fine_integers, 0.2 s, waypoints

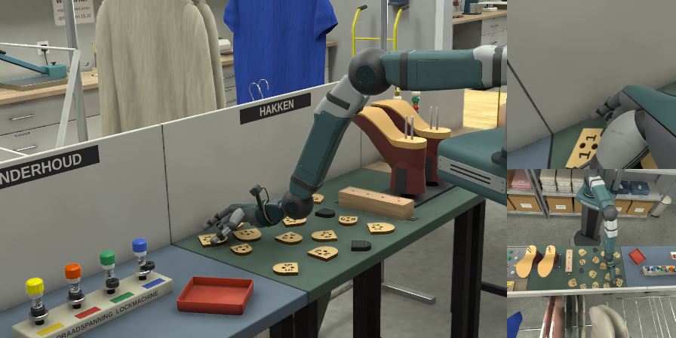R 589 508 825, 12 86 -50, 99 -14 0, 55, tips 15 -1 124, 15 94 125, 6 43 74. Base. Camera -924 1005 1440, 89 -36 -28, -39 -92 -4
58892,50799,82488,-17097,-14819,-9914,5474,1514,-93,12406,1505,9422,12529,620,4339,7380,0,0,0

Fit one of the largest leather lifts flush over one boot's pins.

59052,50661,81416,-17108,-14823,-9901,5554,1520,-184,12399,1509,9426,12527,622,4349,7363,-1,0,-1
